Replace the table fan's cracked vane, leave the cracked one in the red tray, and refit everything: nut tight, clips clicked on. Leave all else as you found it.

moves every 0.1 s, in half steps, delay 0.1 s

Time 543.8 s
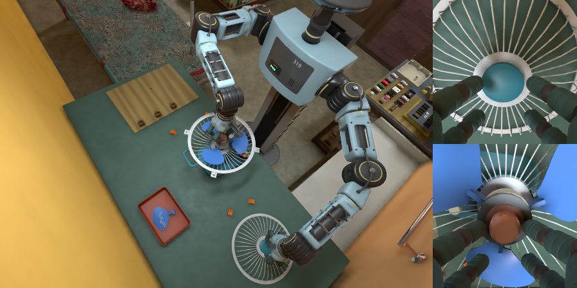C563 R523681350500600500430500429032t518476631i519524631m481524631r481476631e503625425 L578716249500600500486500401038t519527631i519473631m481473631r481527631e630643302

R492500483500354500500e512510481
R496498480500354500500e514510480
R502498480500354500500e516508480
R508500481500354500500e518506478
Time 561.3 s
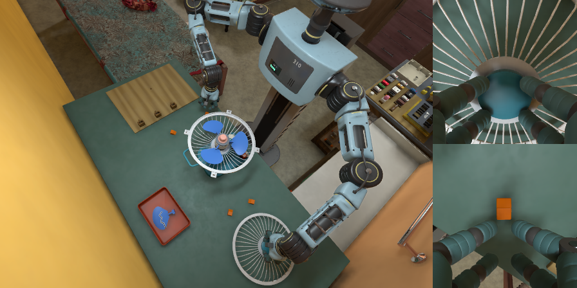C563 R514724416499600500403499523011t518486631i519514631m481514631r481486631e493643484 L577720249500600500486500401027t519521630i519478630m481478630r481522631e630645302

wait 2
L497480510
L494460519
L487432532
L481410544
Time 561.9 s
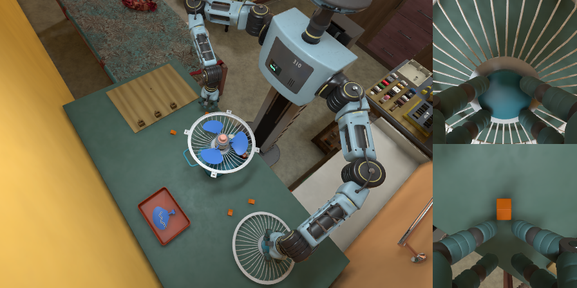C563 R514724416499600500403499523011t518486631i519514631m481514631r481486631e493643484 L576717251500600500486500401027t519521630i519478630m481478630r481522631e631644302

L476392553e522458498
L474384555
L474380557
L474380557
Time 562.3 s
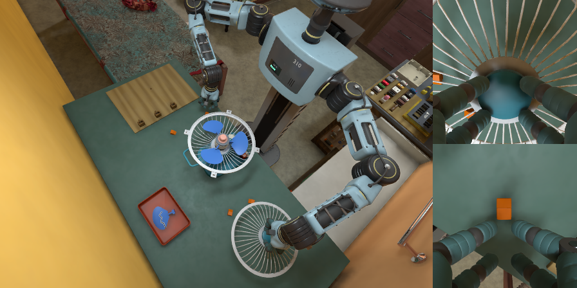C563 R514724416499600500403499523011t518486631i519514631m481514631r481486631e493643484 L572698259500600499486499401027t519521630i519478630m481478630r481522631e636638302

L474378559
L474380559
L472380559
L471382564e470460501
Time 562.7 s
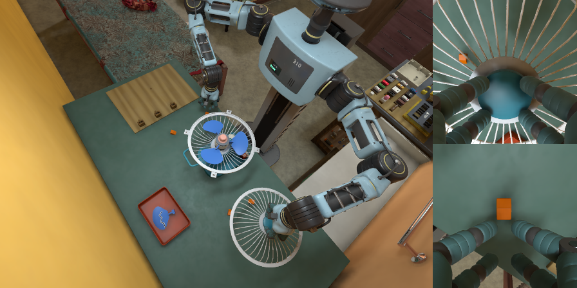C563 R514724416499600500403499523011t518486631i519514631m481514631r481486631e493643484 L567678269500600499486499401027t519521630i519478630m481478630r481522631e636632302

L464394574e468460503
L457412587
L451440604
L446464615
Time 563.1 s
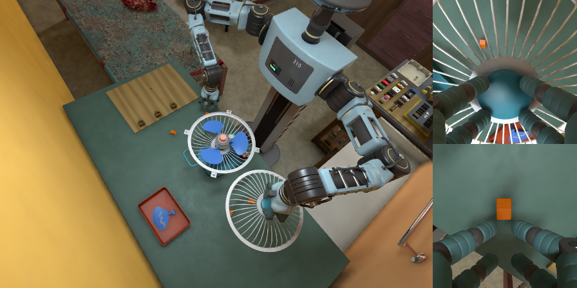C563 R514724416499600500403499523011t518486631i519514631m481514631r481486631e493643484 L560661282500600499486499401027t519521630i519478630m481478630r481522631e632626302

L443484619
L441492621e442488506
L441498623e439482511
L441498625
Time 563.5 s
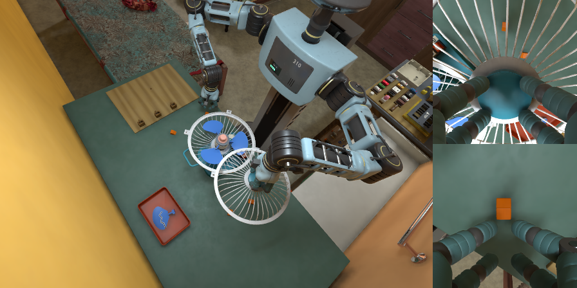C563 R514724416499600500403499523011t518486631i519514631m481514631r481486631e493643484 L550658302500600499486499401027t519521630i519478630m481478630r481522631e624623303

L441498623502500500500
L441498623
L443500623
L443500623e417486535
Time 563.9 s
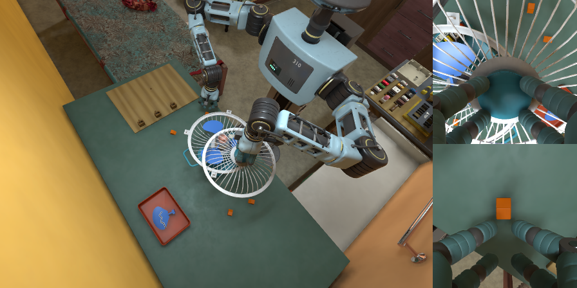C563 R514724416499600500403499523011t518486631i519514631m481514631r481486631e493643484 L539658323501600499486499401027t519521630i519478630m481478630r481522631e612621306

L445502619e422486539
L449506608e424488543
L465518580e445500530
L479530549e469510515
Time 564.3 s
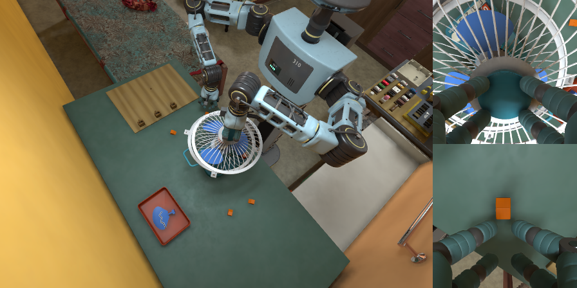C563 R514724416499600500403499523011t518486631i519514631m481514631r481486631e493643484 L529659342501600499486499401027t519521630i519478630m481478630r481522631e598618312

L492526521e487510505
hold
hold
hold
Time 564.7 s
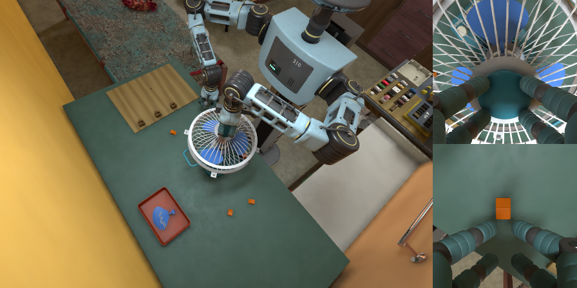C563 R514724416500600500403500523011t518486631i519514631m481514631r481486631e493643484 L527663346501600500486500401027t519521630i519478630m481478630r481522631e594619314

hold
hold
L504498500
L506498497
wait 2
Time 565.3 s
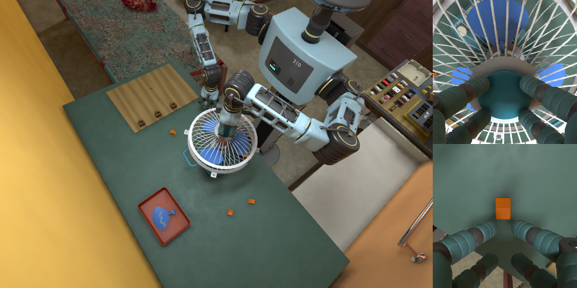C563 R514724416500600500403500523011t518486631i519514631m481514631r481486631e493643484 L527663346500600500486500401027t519521630i519478630m481478630r481522631e595620314

hold
hold
L502514500
L502530500
L504538502502500500500
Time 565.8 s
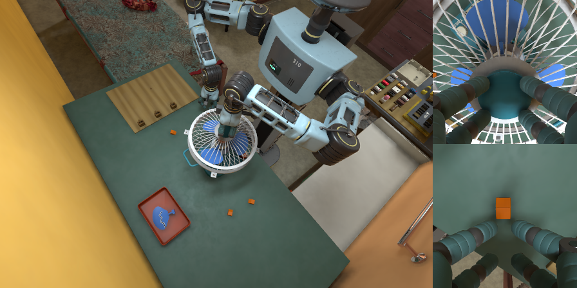C563 R514724416500600500403500523011t518486631i519514631m481514631r481486631e493643484 L527664346500600500486500401027t519521630i519478630m481478630r481522631e595620313

L504534502
L504526502
L502520500
L502516502
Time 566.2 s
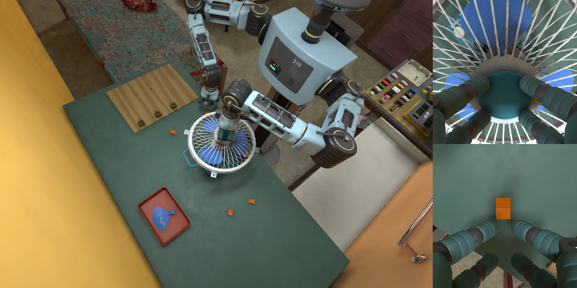C563 R514724416500600500403500523011t518486631i519514631m481514631r481486631e493643484 L527670346501600501486501401027t519521630i519478630m481478630r481522631e595623313

L502514502
hold
L504504500
hold
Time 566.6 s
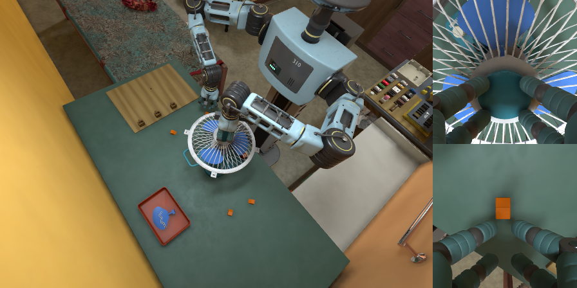C563 R513724416500600500403500523011t518486631i519514631m481514631r481486631e493643484 L527673346501600501486501401027t519521630i519478630m481478630r481522631e595624312

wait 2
L504500500t499492498i500515495m500514496r500485495
Lt499498499i500507498m500506498r500493498
Lt499504501i500498500m500498500r500502500
Lt499506501i500495501m500494501r500506501
Lt500507501i500494501m500493501r500507501
Lt500504501m500495501
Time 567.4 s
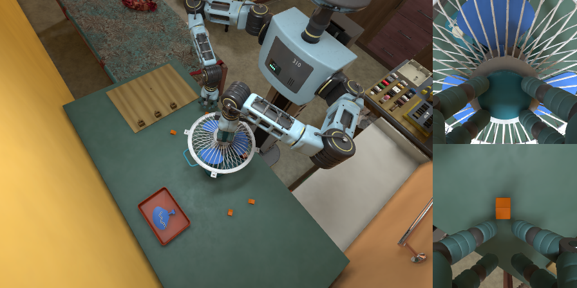C563 R513724416500600500403500523011t518486631i519514631m481514631r481486631e493643484 L527673346501600501486501401030t518524631i519477631m481477630r481523631e595625312

Lt500501500m500498500r500503500
Li500499500
L502492500r500499500
L502478500r500499500
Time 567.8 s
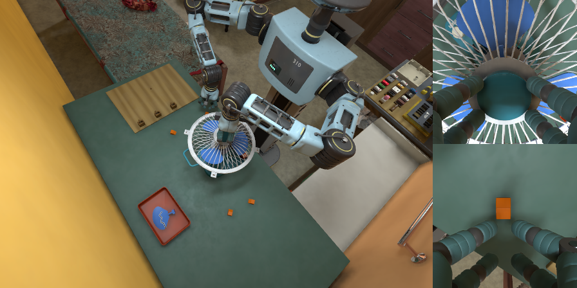C563 R514724416500600500403500523011t518486631i519514631m481514631r481486631e493643484 L527673346501600501486501401038t518527631i519473631m481473631r481528631e595625312

L504466496t500488500i500513500m500512500r500488500
L505460487500496500500r500488500
L510466461500486500500t500489500m500512500r500489500e517482494
L518478424500474500500t500496499i500507498m500506498r500493498
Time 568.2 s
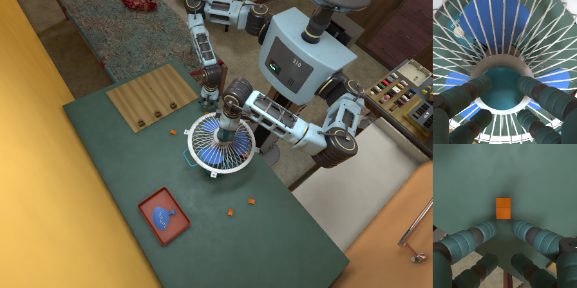C563 R514724416500600500403500523011t518486631i519514631m481514631r481486631e493643484 L527668345501600501487501401019t518517631i519482632m481482631r481519631e595623312

L524488393498462500500t500498500i500502500m500503500r500497500
R504498498 L528496374500456500500t500496499i500508498m500506498r500493498
L530498366498454500500t500501500i500499500m500499500r500501500
L529500364498452500500t500501500i500499500m500500501r500501500e544502481
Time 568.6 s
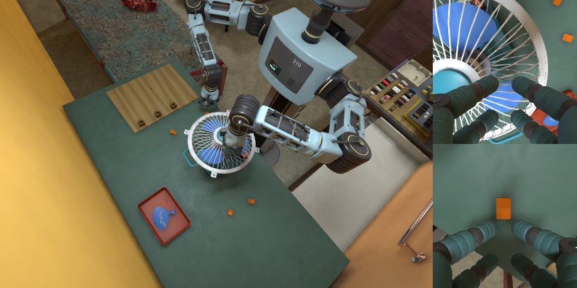C563 R514724416500600500403500523011t518486631i519514631m481514631r481486631e493643484 L531665326500600501510501400008t518513630i519488630m481487630r481512630e603622309

L527502364498452500500m500498501r500502501
L528504366498450500500
L528518370498448500500
L527540376498444500500
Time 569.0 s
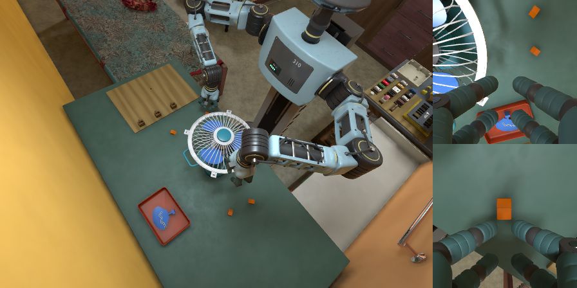C563 R514724416500600500403500523011t518486631i519514631m481514631r481486631e493643484 L536666302500600501539501408012t518515631i519486631m481486631r481514631e611623306

L523570395498442500500
L517598418498442500500e503534494
L512618444498444500500
L508630467498448500500
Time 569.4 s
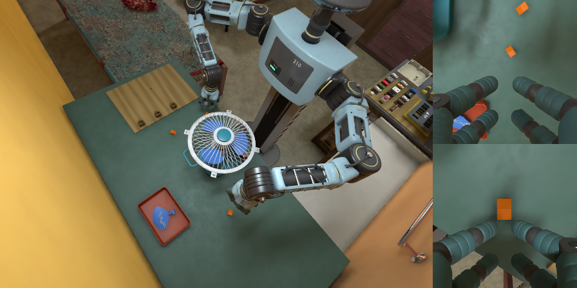C563 R514724416499600500403499523011t518486631i519514631m481514631r481486631e493643484 L540679284500600501568501427012t518515631i519486631m481486631r481514631e613628304

L506634481498450500500
L504638485498452500500
L503636488498452500500e481548506
L503632488498454502500
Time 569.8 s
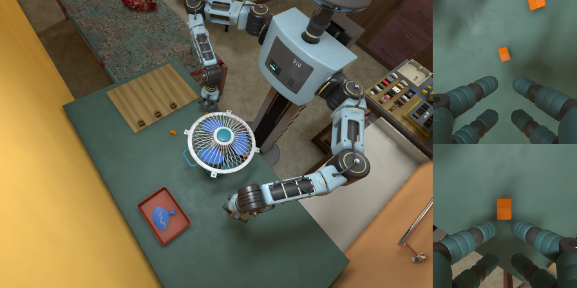C563 R514724416499600500403499523011t518486631i519514631m481514631r481486631e493643484 L541703280501600501587500451012t518515631i519486631m481486631r481514631e613637304

L503616492498460502500
L503592494498468502500
L502560498498480500500
L502530500
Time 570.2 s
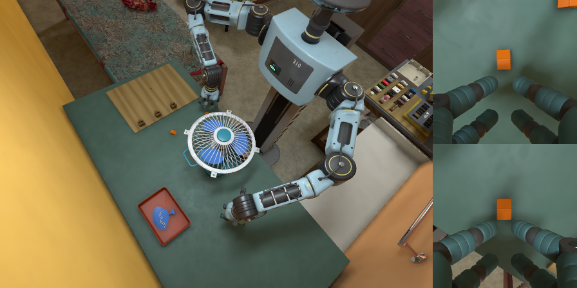C563 R514724416499600500403499523011t518486631i519514631m481514631r481486631e493643484 L541722277500600500596500472012t518515631i519486631m481486631r481514631e610645305

hold
hold
hold
hold
hold
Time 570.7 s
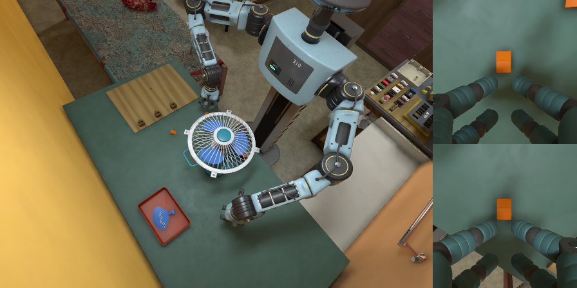C563 R514724416499600500403499523011t518486631i519514631m481514631r481486631e493643484 L541725277500600500597500474012t518515631i519486631m481486631r481514631e609647306

hold
L500498502
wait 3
R502512504500502500500 L502510502
R503526508 L502524502500498502500
R503538508 L500534502
R503540508 L500538502
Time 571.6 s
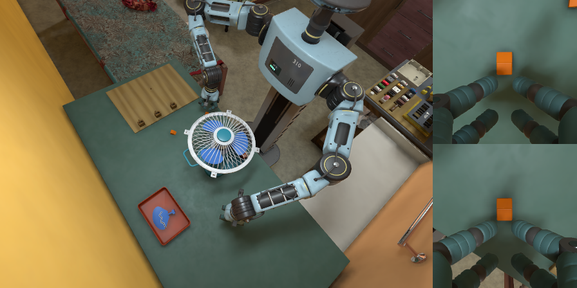C563 R514727416500600500403500524011t518486631i519514631m481514631r481486631e493644484 L541727277500600500597500475012t518515631i519486631m481486631r481514631e608648306

R503536506 L502534502
R502530504 L502530502
R502526504 L502524502
R502522502 L502520502
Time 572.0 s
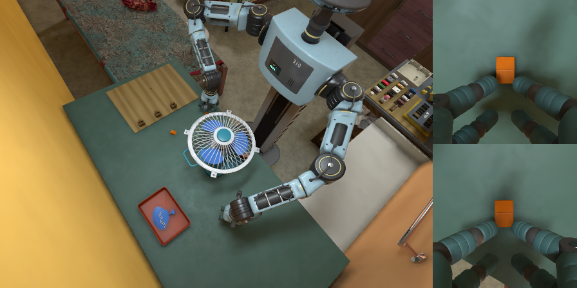C563 R514733417500600500403500524011t518486631i519514631m481514631r481486631e493646483 L541733278500600500597500475012t518515631i519486631m481486631r481514631e607651307

R502514502 L502514502
hold
hold
Rt500499501m500495500r500505500 Lt500496499i500506498m500507498r500493498
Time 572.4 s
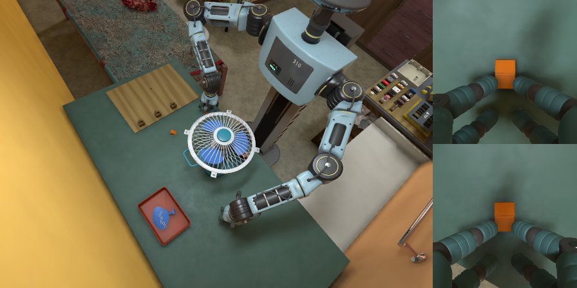C563 R514735417500600500403500524011t518486631i519514631m481514631r481486631e493648483 L541736278499600500597501475012t518515631i519486631m481486631r481514631e606652308

Li500508497m500508497r500491497
Ri500501500m500495500r500505500
Rt500499500m500495500r500505500 Lt500496499i500507498m500505498
Rm500495500r500505500
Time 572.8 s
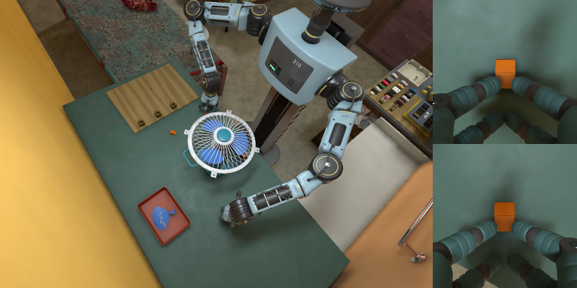C563 R514735417500600500403500524012t518485631i519514631m481509631r481490631e493648483 L541736278499600500597501475007t518513630i519490629m481492629r481507629e606652308

Rt500502499i500499500m500499499r500501499 Lt500496499i500505499m500503499r500497499
Rt500507498i500492498m500493496r500507496 L502500500t500495498i500506498m500504499r500495498
R500496502r500507496 L502496500t500495498i500507497m500505498r500494497
R500490500 L502490500t500495498i500508496m500507497r500493497
R500484502m500493497r500507497e498486500 L502484502i500509496m500508497r500492497
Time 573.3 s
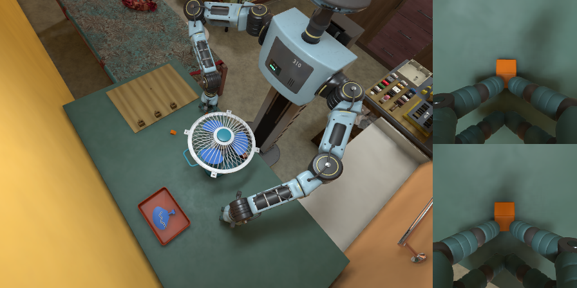C563 R514735417500600500403500524005t518489630i519510630m481506630r481494630e493648483 L541735277500600500597500475002t518510630i519491629m481493628r481506628e606652308

R500478502t500503499i500495498m500492497r500509497 L500476502t500494497i500511495m500509496r500491496
R502474502t500504498i500493497m500490496r500510496 L502472502t500493497i500512495m500510496
R502472502t500505498i500492496m500489495r500511495 L502470502t500492497i500513494m500511495r500489495
R502480502t500506498i500491496m500488494r500512494 L502478502t500491496i500514493m500512494r500488494
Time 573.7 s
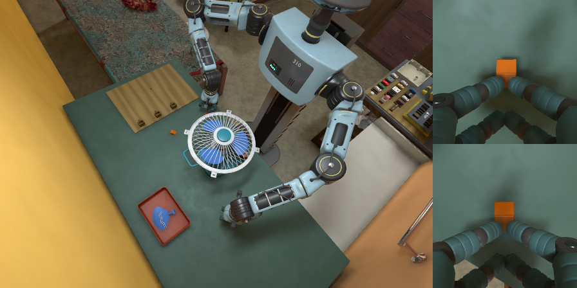C563 R514731417500600500403500524002t518490630i519509630m481506630r481494630e493645483 L541731277499600500597500475002t518510629i519492629m481494629r481506629e607651307

Rt500507497i500490495m500487493r500513493 Lt500490496i500515492m500513493r500487493
R502496500t500508497i500488495m500486493r500514493 Lt500490495i500516491m500514492r500486492
Rt500508496i500487494m500485492r500515492 Lt500489495i500518491m500515492r500485492
Rt500509496i500486493m500483491r500517491 Lt500488494i500519490m500516491r500484491
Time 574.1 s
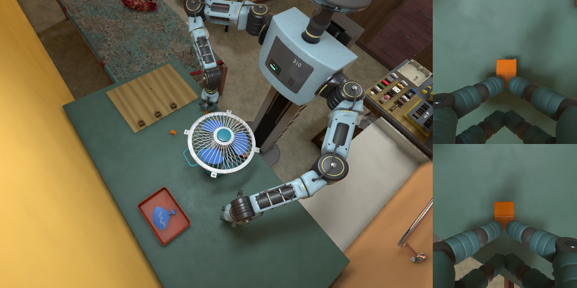C563 R514730417500600500403500524002t518491630i519509630m481505630r481494630e493644484 L541729277499600500597500475002t518510630i519492629m481494628r481505629e608649307

Rt500510495i500485492m500482490r500518490 Lt500487494i500520489m500517490r500483490
Rt500511495i500483491m500481489r500519489 Lt500486493i500521488m500518489r500482489
Li500522487m500519489r500481488
R502500500t500512494i500481490m500479488r500521488 Lt500485492i500523486m500520488r500480487
Rt500513494i500480489m500478487r500522487 Lt500484492i500524485m500521487r500479487
Rt500514493i500479488m500477486r500523486 Lt500484491i500525484m500522486r500478486
Ri500478487m500476485r500524485 L502498502t500483491i500526483m500523485r500477485
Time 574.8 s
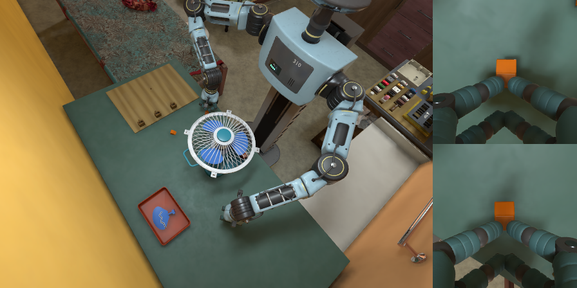C563 R514730417500600500403500524002t518491630i519509630m481505630r481495630e493645484 L541730277499600500597500475002t518510629i519492629m481495628r481505628e608649307

Rt500515492i500477486m500475484r500525484 Lt500482490i500527482m500524484r500476484
R502498502t500516491i500476485m500474483r500526483
R504488500t500517491i500475484m500473482r500527482 L500488502t500481489i500529480m500525482r500474482
R506472497i500474483m500473481r500528481 L498472504t500480488i500530479m500526481r500473481
R508446495t500518490i500472482m500472480r500529480 L497444506
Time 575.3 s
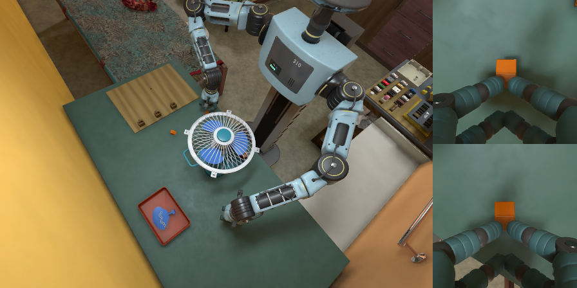C563 R514729417500600500403500524002t518491629i519509630m481505630r481495630e493644484 L541729277499600500597500475002t518510629i519492629m481495628r481505628e608649307

R509418491m500471479r500530479 L495414509t500479488i500532477m500528480r500472479e509460491
R513396489t500519489i500471480m500470478r500531478 L491390511t500478487i500533476m500529479r500471478e507448491
R515382486502500500500t500520488i500470479m500469477r500531477 L489376513i500533475m500529478r500470477
R517374486t500521488i500469478m500468476r500532476 L490372515500498500500t500477486i500534474m500530477r500469476
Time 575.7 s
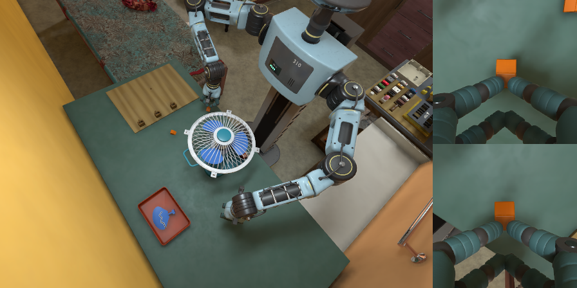C563 R516717415499600500403499524002t518491629i519509630m481505630r481495630e493640485 L540716279499600500597501475002t518510629i519491630m481495628r481505628e610643305

R516372484504500500500t500521487i500468477m500467475r500533475e494448485 L488370515t500476485i500535473m500531476r500469475
R520372482t500522487i500467477m500467474r500534474 L484370518i500536472m500532475r500468474
R527374475502500502500t500523486i500466475m500466472r500535472 L477372525502500502500t500475484i500537471m500532474r500467473
R540386461 L462386540i500537470m500533473r500467472
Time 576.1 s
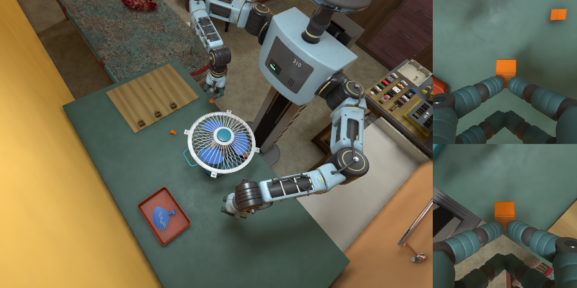C563 R518694412499600501403499524002t518491629i519509630m481504630r481495630e492632483 L537694281499600500597501476002t518510629i519491630m481495628r481505628e611634304

R554404444502500502500t500524485i500464473m500464470r500536470 L444408558t500474483i500538468m500534471r500466471e444462524
R567432428 L429438572500500500500t500473482i500539467m500534470r500465470e433466533
R576462419t500525484i500463471m500463468r500537468 L420468579
R572486426500500500500t500526483i500462470m500462467r500538467e509470384 L425490573
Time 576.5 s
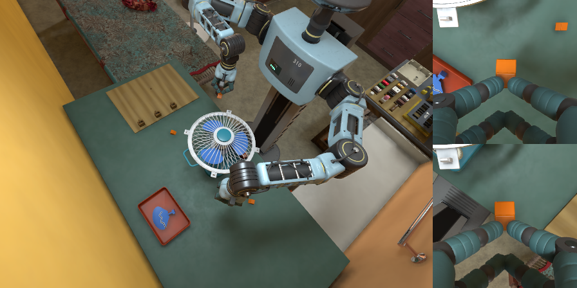C563 R527677403497600502403497524002t518491629i519509630m481504630r481495630e491623469 L528676289498600500597502476002t518510629i519491630m481495628r481505628e603627308

R560498441i500462469m500462466r500539466 L442500561500500502500
R542502461t500527482i500461468m500461465r500539465 L462502540
Rt500527481i500460467m500461464r500540464
L495500511
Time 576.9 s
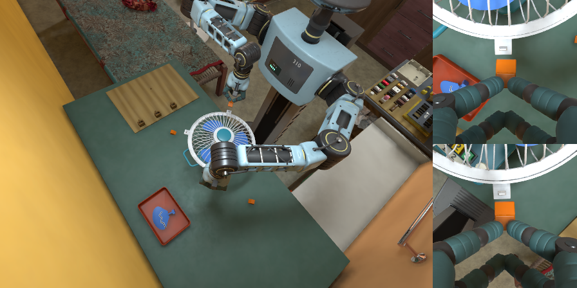C563 R537675392497600503403497524002t518491629i519509630m481504630r481495630e493618452 L516675300498600500597502476002t518510629i519491630m481495628r481505628e593626313

R502500500
hold
hold
hold
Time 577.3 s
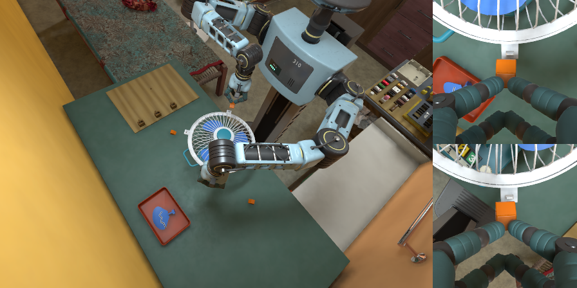C563 R538675391497600502403497524002t518493628i519511631m481504630r481495630e493618451 L515676301497600500597503476002t518510629i519491630m481495628r481505628e592626314

Rt500525484i500458464
L504498502
hold
hold
